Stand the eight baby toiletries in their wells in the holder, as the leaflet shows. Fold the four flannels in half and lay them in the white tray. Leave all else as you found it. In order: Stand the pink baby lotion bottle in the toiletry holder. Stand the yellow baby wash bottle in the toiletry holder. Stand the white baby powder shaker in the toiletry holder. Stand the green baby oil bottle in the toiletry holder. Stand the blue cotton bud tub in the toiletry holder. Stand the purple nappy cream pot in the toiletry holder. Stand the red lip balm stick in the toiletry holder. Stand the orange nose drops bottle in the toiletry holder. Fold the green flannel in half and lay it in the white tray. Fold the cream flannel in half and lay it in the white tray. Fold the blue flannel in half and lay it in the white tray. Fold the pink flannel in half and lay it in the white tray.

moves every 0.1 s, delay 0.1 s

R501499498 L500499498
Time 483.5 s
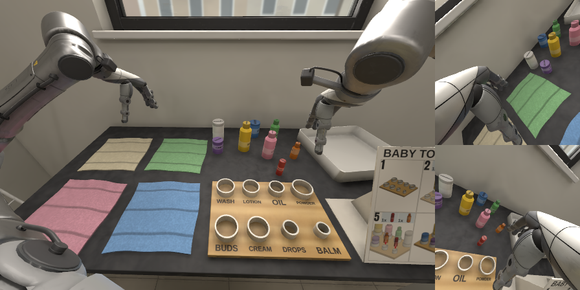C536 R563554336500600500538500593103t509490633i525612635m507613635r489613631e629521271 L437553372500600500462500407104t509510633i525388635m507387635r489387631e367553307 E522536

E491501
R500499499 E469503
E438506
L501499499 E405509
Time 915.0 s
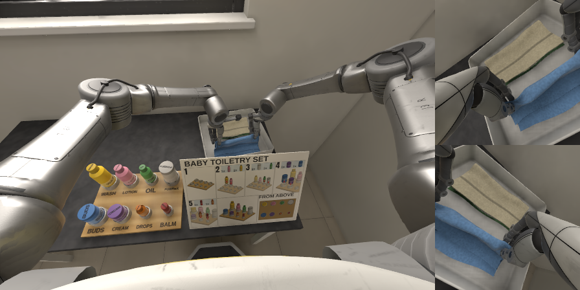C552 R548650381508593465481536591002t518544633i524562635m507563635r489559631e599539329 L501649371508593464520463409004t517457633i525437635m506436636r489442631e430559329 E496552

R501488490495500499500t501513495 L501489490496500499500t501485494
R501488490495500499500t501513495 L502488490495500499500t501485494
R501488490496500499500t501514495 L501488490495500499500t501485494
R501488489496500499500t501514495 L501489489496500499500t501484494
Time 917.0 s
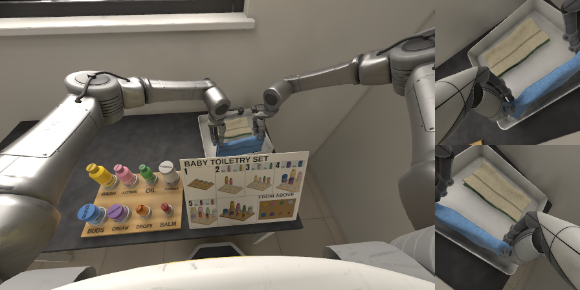C552 R550641372510588454482547587002t517544634i525562636m506562636r489556631e603534326 L504641362510588454519453414004t517457634i525437635m506436636r489442631e427556329 E496552

R498507501502500501500t501516494 L499507501502500500500t501484494
R499508502503500500500t501516494 L498509502503500501500t501484494
R499509503503500500500t501516494 L498509503503500501500t501484494
R498509503503500501500t501516494m500494497 L498508504503500500500t501484494
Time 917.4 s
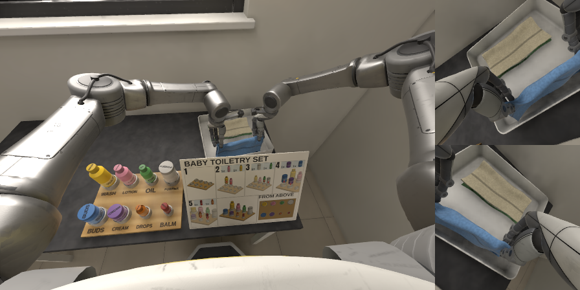C552 R549645374509590457481544588002t518544634i525562636m506562636r489556631e602536327 L503645364509590457519456412004t517457634i525437635m506436636r489442631e428558329 E496552

R498508504503500501500t501516494 L497508505503500500500t501484494
R498508506504500500500t501516494 L497508506503500501500t501484494
R498508506504500500500t501516494 L498508506503500501500t501484494
R497508505503500501500t501516494 L498508505504500500500t501484494
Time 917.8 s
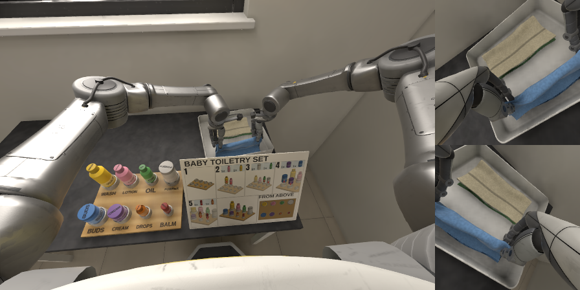C552 R549649376508592461481540590002t518544634i525562636m507562636r489556631e601539328 L503649367508591460519459411004t517457634i525437635m506436636r489442631e430559329 E496552

R497508505503500501500t501516494 L498508505504500500500t501484494
R497507506503500501500t501516494 L497508506503500501500t501484494
R498506506504500500500t501516494e492505504 L497507506503500501500t501485494
R498506507504500500500t501516494 L498506507504500500500t501485494i498510497
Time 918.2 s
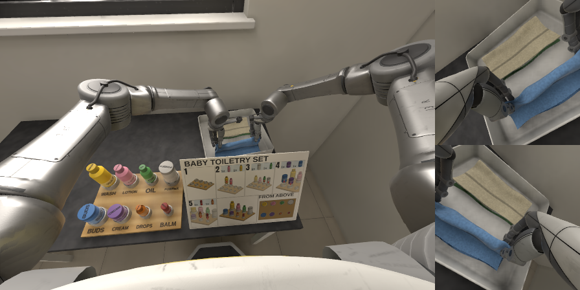C552 R548653380507593465480536591002t518544634i525563636m507562636r489556631e599541329 L502653370507593464520464409004t517457633i525437635m506436636r489442631e431561329 E496552

R497505507504500501500t501516494 L498506507504500500500t501485494
R497506507503500501500t501516494 L497506507503500500500t501485494
R497506508503500501500t501515494 L497505507503500501500t501484494
R497506507504500500500t501515494 L497505507504500501500t501484494i499511496r500501500
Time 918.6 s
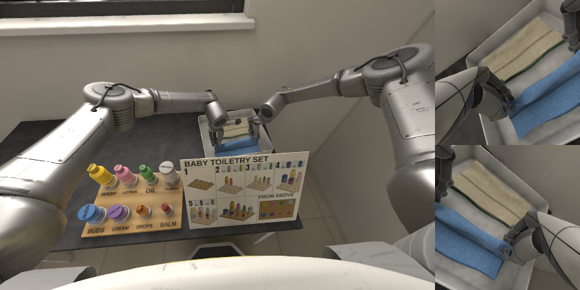C552 R547657384506595469480532593002t518544633i525563636m507563636r489556631e597545330 L501656374507595469520468407004t517457633i524437635m506436636r489442631e432563328 E496552

R497505507504500500500t501515494 L497505508504500501500t501484494
R497503506503500501500t501515494 L497505506503500500500t501484494
R498503505503500501500t501515494 L498504504503500500500t501484494
R499502503t501515494 L499502503t501484494m500507497
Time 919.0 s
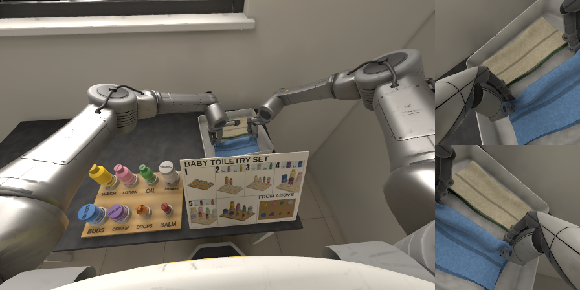C552 R546659387505596473479527594002t518545633i525563636m507563636r489556631e596547330 L500659377506596473520473406004t517457633i525437635m506436636r489443631e434564328 E496552

R499501501t501515494 L499500502t501484494
Rt501515494 Lt501484494
Rt501515494 Lt501484494
Rt501515494 Lt501484494
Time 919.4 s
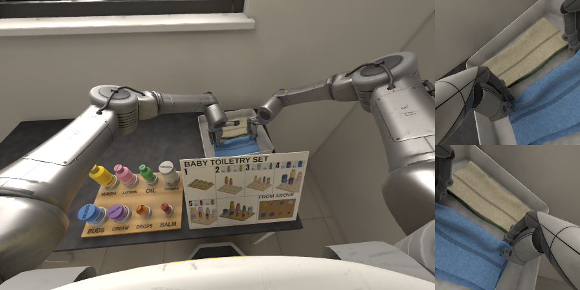C552 R546660388505597475479526594002t518545633i525563636m507563636r489556631e596547330 L500660378506596474520474406004t517456633i525437635m506436636r489443631e434564328 E496552

Rt501515494 Lt501484494
R499498498501500500500t501515494 L499499498501500500500t501485494i498510496
R499497498503501500500t500508497i499493497m500497498r500504500 L499498499503500501500t500492497i499506498m500503498r500496500
R499496498505501500500t499495500i500501499m500503499r500509500 L499496499505500501500t499504500i500498500m500498499r500491500
R499495499506500500500t498488501i500506500m500507500r500508499 L499495500506500501500t498511501i500494500m500495499r500488500
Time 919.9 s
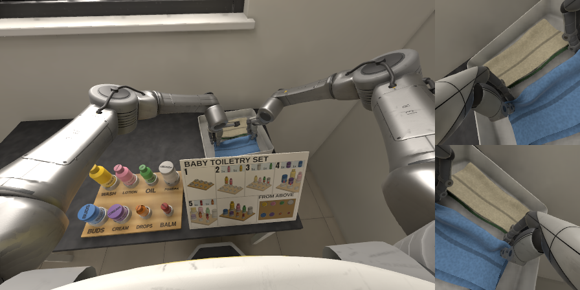C552 R546659388504598479480521596006t517542633i525564635m507565635r489562631e595545330 L500659378505598479520479404008t517459633i525435635m506434635r489437631e434563328 E496552

R498495501506500501500t498487501i500507500r500510500 L499495501507500501500t498512501i500494500m500495500
R498496502506500501500t498490500 L499496502506500501500t498510501i500495500
R498497502505500501500t499496500i500502500 L498498503505500501500t499503500i500498500
R497497504504500501500t500499500 L498498504504500501500
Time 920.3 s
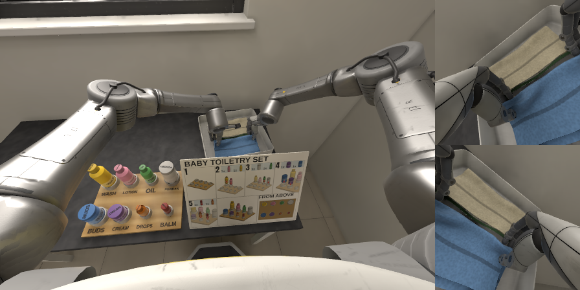C552 R546658390503599487480514597023t515531634i525570635m507570636r489570631e595543331 L500658380503599487521486403024t515470635i525430635m506430636r489430631e434561329 E496552

R498497504504500501500t500501500e494500503 L498498505504500501500i500501500
R498497504504500500500e494501503 L498497505504500501500
R497496504e496504503 L498496504
R498495503501500500500e496502502 L498494504
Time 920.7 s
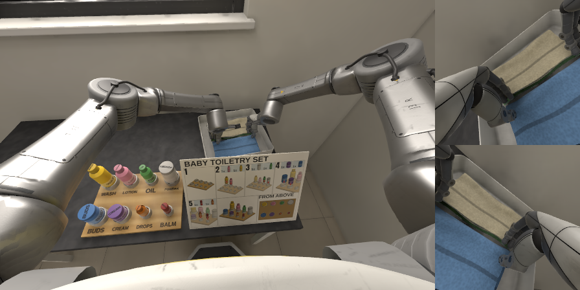C552 R545657393502600491480509597022t515531634i525570635m507570636r489570631e594542331 L499657383502600491521491403023t515469634i525431635m506430636r489430631e435560329 E496552

R498493503e497498500 L498492504
R498490503 L498491503
R498487503 L498488503
R498485502 L498486503
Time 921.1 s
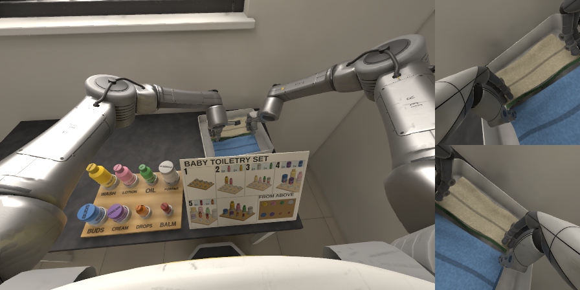C552 R545653395502600492479508598022t515531634i525570635m507570636r489570631e593539331 L499653385502600491521491403023t515469634i525431635m506430636r489430631e434558329 E496552

R498485502 L498484503
R498483502 L498482502
R498481501 L498482502
R499483500 L498484501
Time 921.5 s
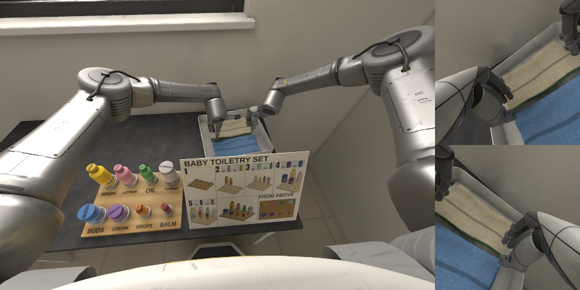C552 R544645397502600492480508598022t515531634i525570635m507570636r489570631e595535330 L498646387502600492521491403023t515469634i525431635m506430636r489430631e433553330 E496552

R499486498 L499485499
R498482498 L499482499
R497476498 L498477499i500499500r500499500
R496472497500501500500 L495472499500501500500
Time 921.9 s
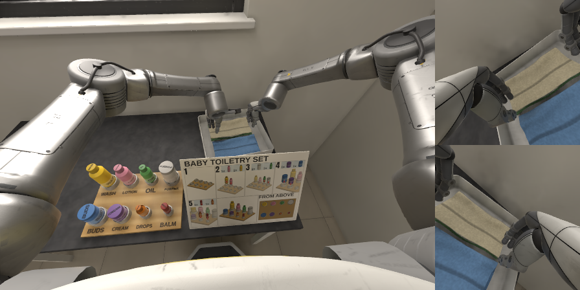C552 R544639397502600492480508598022t515531634i525570635m507570636r489570631e596530329 L498639387502600492521491403023t515469634i525430635m506430636r489430631e431548330 E496552

R494469497t500499500i500501500m500501499r500501500 L493469499500502500500t500501500
R493468496500502500500 L492467500500502500500
R492467496m500501500r500501500 L492467501i500499500m500499500r500499500
R492467496499502499500r500501500e497482497 L492468500500502500500
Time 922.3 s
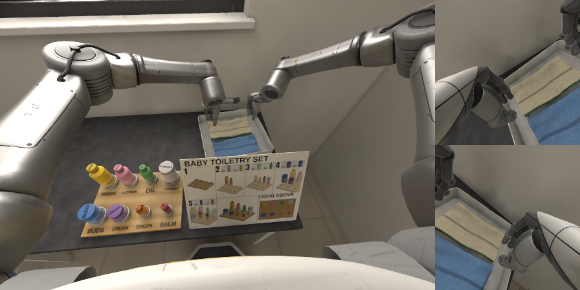C552 R541625396501600492482508598024t515531634i525571635m507571635r489571631e598522327 L495625388502600492519492402024t515470634i525429635m506430636r489429631e426539330 E496552

R493469497499502499500t500499500m500501500e495483498 L492470500
R493473497500502500500 L493473500500502500500
R495478498 L495478500
R496485498 L496484500
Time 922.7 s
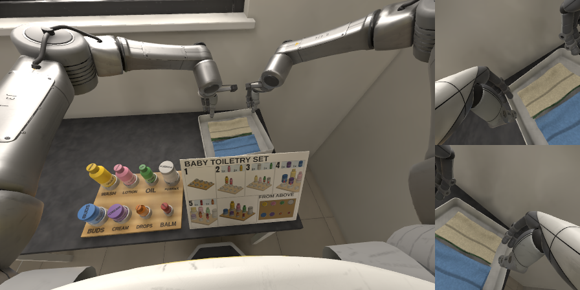C552 R539613396501600492485508598025t515530634i525571635m507572635r489572631e598514325 L493613388502600492516492402025t515470634i525429635m506429636r489428632e422533328 E496552

R497491498 L497490499
R498495499
hold
R499498498500501500500 L499499499
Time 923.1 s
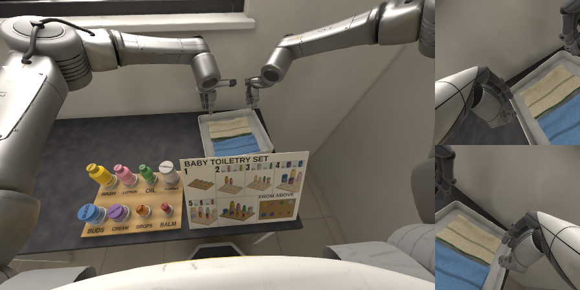C552 R538611395501600492484508598025t515530634i525571635m507572635r489572631e598513324 L492611388501600492516492402025t515470634i525429635m506429636r489428632e421531328 E496552

hold
R499499498500500500500
hold
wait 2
R499499499 B499503500
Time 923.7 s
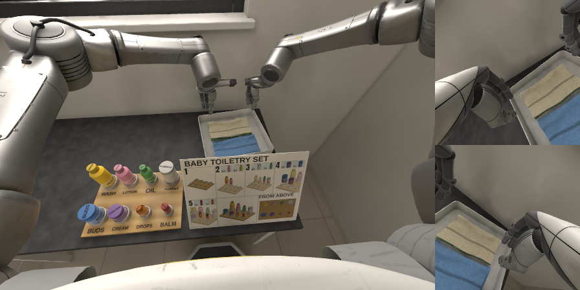C552 R538611395501600492485508599025t515530634i525571635m507572635r489572631e598513324 L492611388501600492516492402025t515470634i525429635m506429636r489428632e421531328 E496552

B496509501
B494515502
B492520503
B490525503
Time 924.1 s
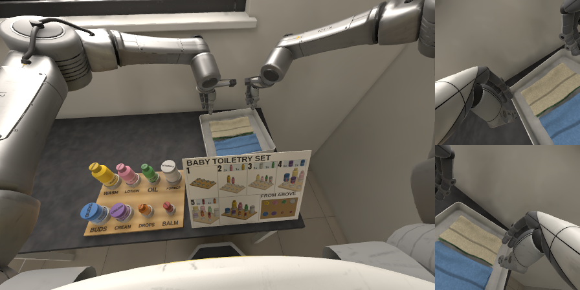C552 R538611395501600492485508599025t515530634i525571635m507572635r489572631e596513324 L491611388501600492516492402025t515470634i525429635m506429636r489428632e420531328 E496552

B487531503
B485536504
B483541505
B481546506
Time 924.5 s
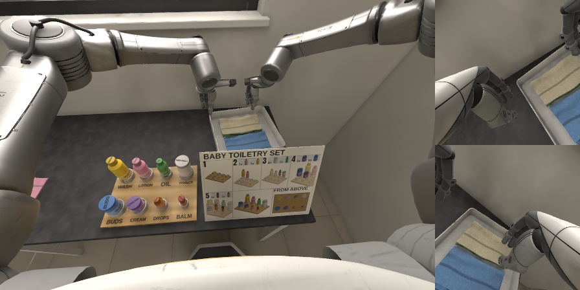C552 R538611395501600492485508598025t515530634i525571635m507572635r489572631e594513323 L492611388501600492516492402025t515470634i525429635m506429636r489428632e417531326 E496552

B480550506
B478553507
B476556507
B475560507
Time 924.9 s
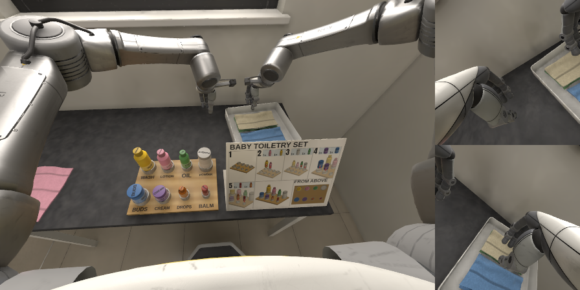C552 R538611395501600492485509598025t515530634i525571635m507572635r489572631e597513324 L492611388501600492516492402025t515470634i525429635m506429636r489428632e421531328 E496552

B474563507
B473564508
B473566509
B472567509
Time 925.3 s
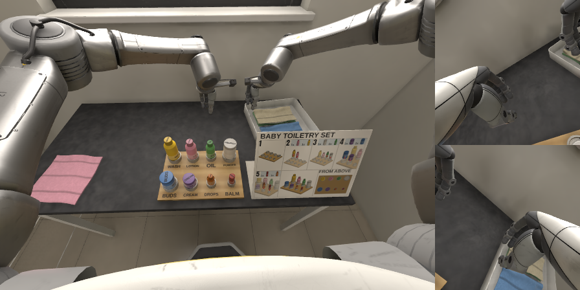C552 R538611395501600492485508599025t515530634i525571635m507572635r489572631e597513325 L492611388501600492516492402025t515470634i525429635m506429636r489428632e421531328 E496552

B472568508
B472568508
B472567508
B472566508
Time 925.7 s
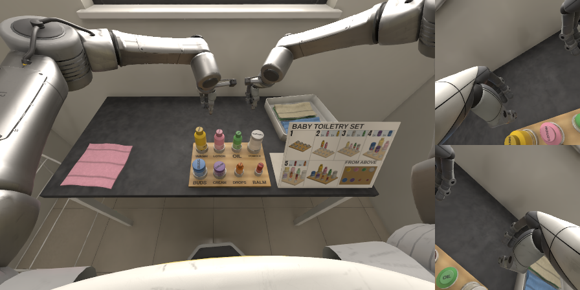C552 R538611395501600492485508599025t515530634i525571635m507572635r489572631e594513323 L492611388501600492516492402025t515470634i525429635m506429636r489428632e417531326 E496552

B473565508
B474563508
B475561507
B476558507
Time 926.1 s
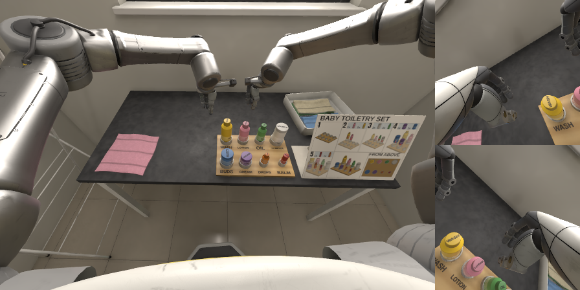C552 R538611395501600492485508599025t515530634i525571635m507572635r489572631e598513325 L492611388502600492516492402025t515470634i525429635m506429636r489428632e421531328 E496552

B478554507
B479551506
B480547505
B482542505
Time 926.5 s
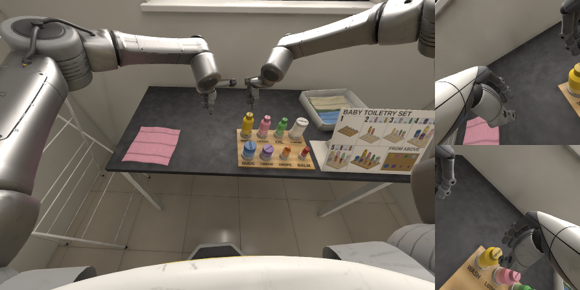C552 R539611395502600492485508599025t515530634i525571635m507572635r489572631e598513325 L492611388502600492516492402025t515470634i525429635m506429636r489428632e422531328 E496552

B485537505
B487533504
B489528503
B491522503
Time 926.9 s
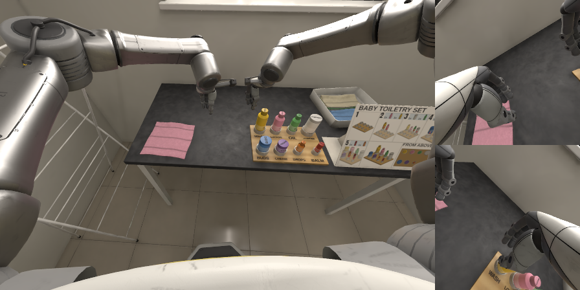C552 R539611396502600492485508599025t515530634i525571635m507572635r489572631e598513325 L492611389502600492516492402025t515470634i525429635m506429636r489428632e422531328 E496552

B493516502
B496510501
B498504501
hold
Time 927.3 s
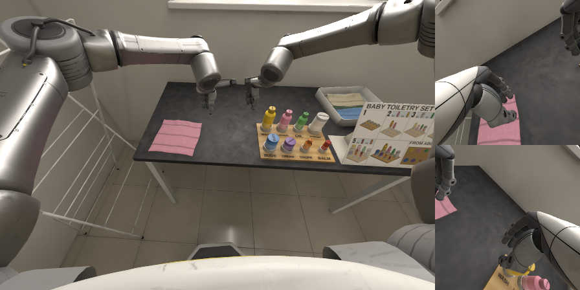C552 R539611396502600492485508599025t515530634i525571635m507572635r489572631e598513325 L492611389502600492516492402025t515470634i525429635m506429636r489428632e422531328 E496552

hold
hold
hold
hold
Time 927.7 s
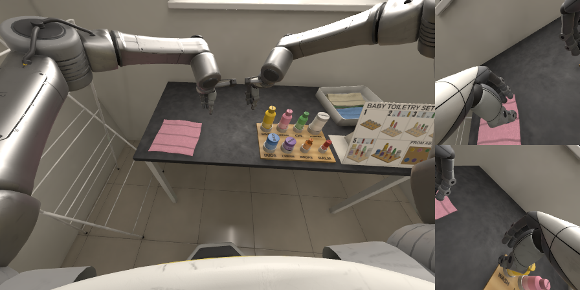C552 R538611395501600492485508599025t515530634i525571635m507572635r489572631e597513324 L492611388501600492516492402025t515470634i525429635m506429636r489428632e421531328 E496552

hold
hold
R496501498 L496501499
R492504498501501500500 L491504500501501500500
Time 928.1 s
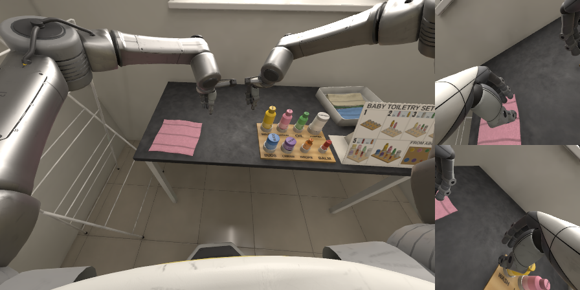C552 R538611395501600492485508599025t515530634i525571635m507572635r489572631e597513325 L492611388501600492516492402025t515470634i525429635m506429636r489428632e421531328 E496552

R486507498501502500500 L486507501501502500500
R481509498501503500500 L482509502501503500500
R479511497501503500500 L478512503501504500500
R477513497501503500500 L475514503501504500500
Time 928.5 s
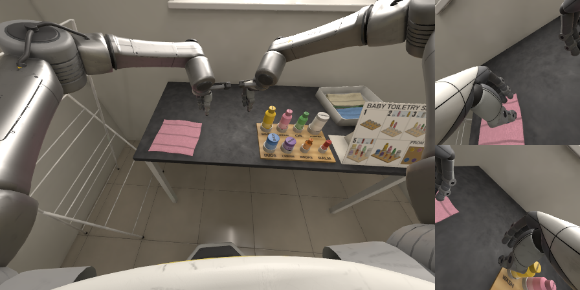C552 R531616395501600493489507599025t515530634i525571635m507572635r489572631e591515328 L484616390501600493511493401025t515470634i525429635m506429636r489428632e415533327 E496552

R476514497502504499500 L475514503501504500500
R476514497502504499500 L476513504502503500500
R475513497502504500500 L476514503502503499500
R476513497502504500500 L476514503501504500500
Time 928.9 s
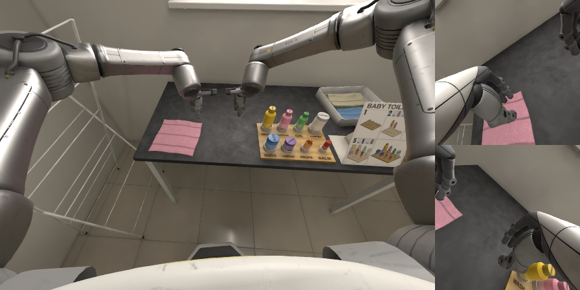C552 R522622395501600495494505600025t515530634i525571635m507572635r489572631e580518332 L475622392501600495507495400025t515470634i525429635m506429636r489428632e407537324 E496552

R476514497502504500500 L475514503501504500500
R476514497501504500500e472513508 L476513504502504500500
R476514497501503500500e472513507 L476514503502503500500
R477513497502503500500 L476514503501503500500
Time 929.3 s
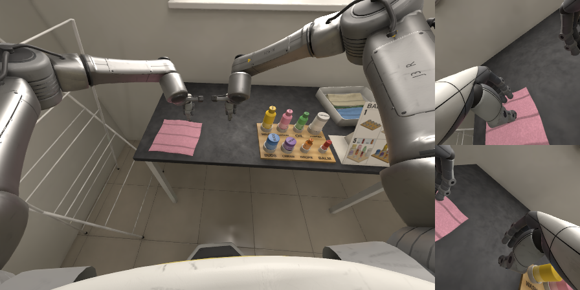C552 R510629394500600496500504600025t515530634i525571635m507572635r489572631e569522336 L464629394500600497500497400025t515470634i525429635m506429636r489428632e400541321 E496552

R477514497502504500500 L476513503501504500500
R476514497502504500500 L477513503502504500500
R476514497502503500500 L476514504502503500500
R477514497502503500500 L477514503501503500500
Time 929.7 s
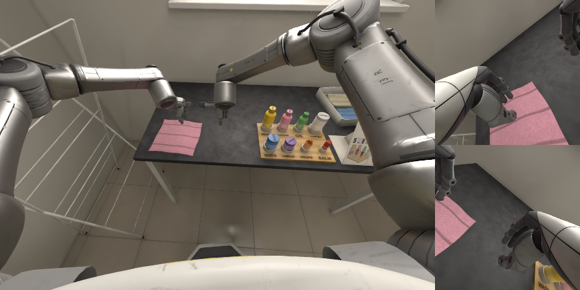C552 R501635394500600498505502600025t515530634i525571635m507572635r489572631e558528337 L454635396500600499495499400025t515470634i525429635m506429636r489428632e394545318 E496552

R477514498501503500500 L477513503501503500500
R476513498501503500500 L476513503502503500500
R476513499502502500500 L477512502
R476512500502502500500 L476512502501502500500
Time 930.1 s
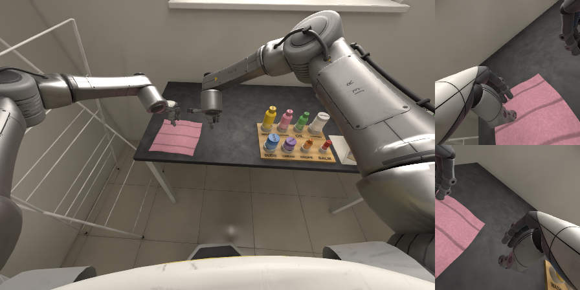C552 R491641393501600500510500600025t515530634i525571635m507572635r489572631e547535338 L444641398500600500491500400025t515470634i525429635m506429636r489428632e389548315 E496552

R476512500 L477512502
R477512499501501500500 L477512502501501500500
R477512499502501501500 L477512503502501499500
R476512500502502501500 L476512502502502499500
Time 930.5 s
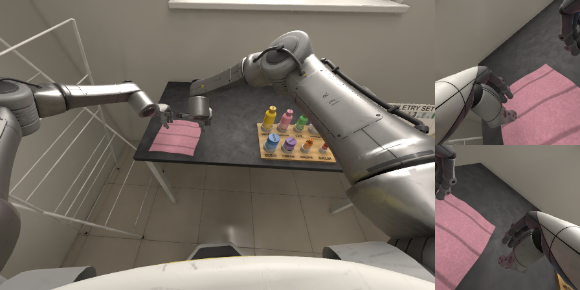C552 R479647394501600501512498599025t515530634i525571635m507572635r489572631e537543336 L432648400501600502488502401025t515470634i525429635m506429636r489428632e386553312 E496552

R477513500 L477512502
R479513500502501500500 L479513502501501500500
R484516500 L484517501501501500500
R489519499 L490519500
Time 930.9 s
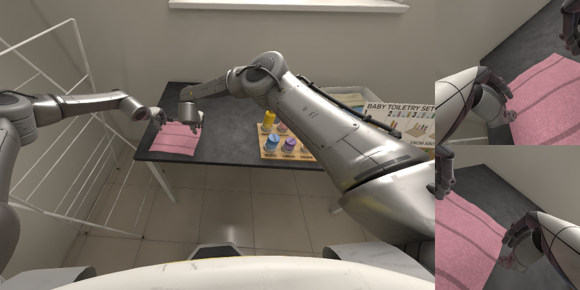C552 R469654395501600503514497599025t515530634i525571635m507572635r489572631e528553333 L423654402501600503486503401025t515470634i525429635m506429636r489428632e384559310 E496552

R495519499 L496519499
R499516499 L500516499
R501512499 L501511498
R502507498 L501507497
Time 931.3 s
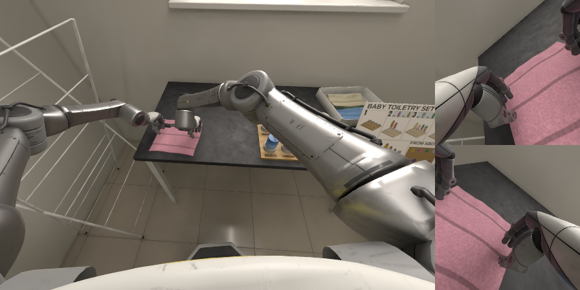C552 R467661395501600503514497599025t515530634i525571635m507572635r489572631e524560331 L421661402501600503486503401025t515470634i525429635m506429636r489428632e385565309 E496552

R502503498 L501503498
hold
L502498498
hold
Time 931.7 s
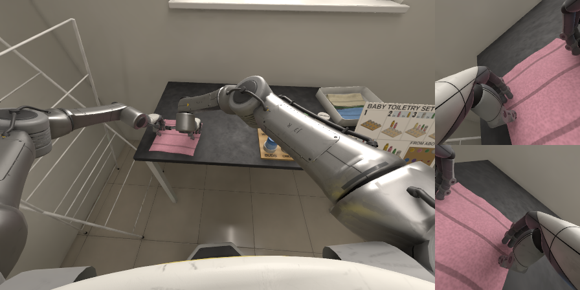C552 R468663395501600503514497599025t515530634i525571635m507572635r489572631e524561331 L421663402501600503486503401025t515470634i525429635m506429636r489428632e385566309 E496552

R501498498500501500500
hold
hold
hold
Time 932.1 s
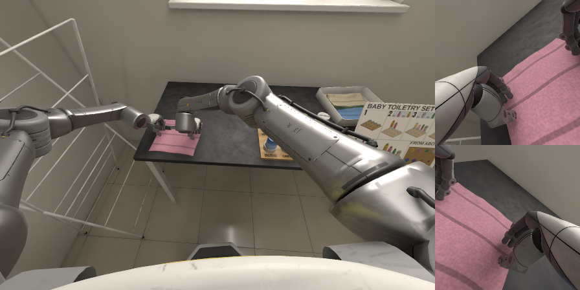C552 R468663395501600503515497599025t515530634i525571635m507572635r489572631e524561330 L421663402501600503486503401025t515470634i525429635m506429636r489428632e385566309 E496552

hold
R502499499 L502498498
R503499499 L503497498
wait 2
L502499497
hold
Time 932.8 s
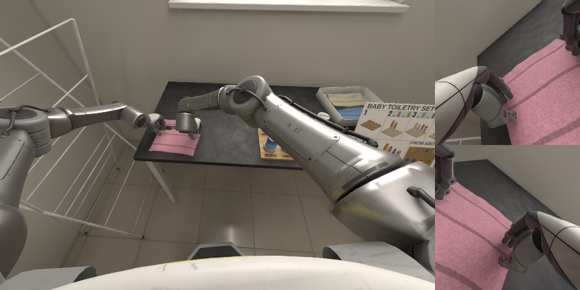C552 R468663395501600503515497599025t515530634i525571635m507572635r489572631e524561331 L421663402501600503486503401025t515470634i525429635m506429636r489428632e385565310 E496552

R502500499 L502500498
R502502499 L502503498
R501503498 L502506498
R501503498 L502506498
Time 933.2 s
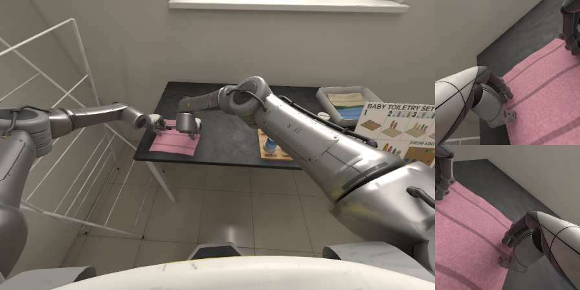C552 R468664395501600503515497599025t515530634i525571635m507572635r489572631e524562330 L421664402501600503486503401025t515470634i525429635m506429636r489428632e386567310 E496552

L502505498
Lm500499500
R501501499
R501502500 L501503498i500499500m501499500
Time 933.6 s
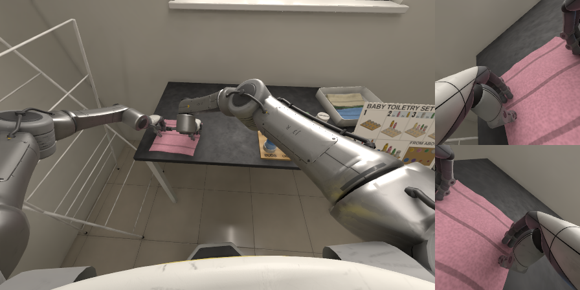C552 R468665395501600503515497599025t515530634i525571635m507572635r489572631e524563331 L421665402501600503486503401025t515470634i525429635m506429635r489428632e386568310 E496552

R501502499 Lm501498500
Ri500501500
R501501499 L501502498
Rt500500501m499500501
R501502499
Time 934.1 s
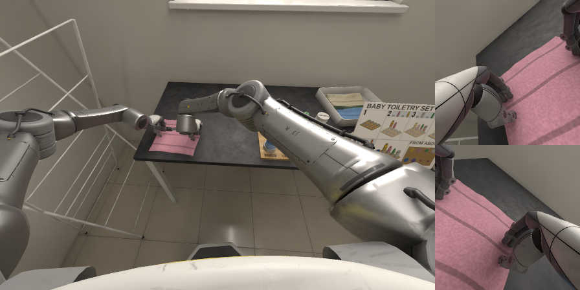C552 R468665395501600503515497599025t515530635i525571635m506571636r489572631e523563331 L421665403501600503486503401026t515470634i525429635m507428635r489428632e386568310 E496552

hold
R501502499t500501500m500499500r500498500 Lr500502500
Rt501506498i500497499m500498499r500495500 Lt500494499i500503500m499501500r500505500
Rt501511497i500495499m500496499r500494500 Lt501488497i500506498m499502499
R501501499t501511497 Lt501484496i499508498m500504499
Rt501514497i499495499m500496499 L502502498t502482495i499508498m500504499
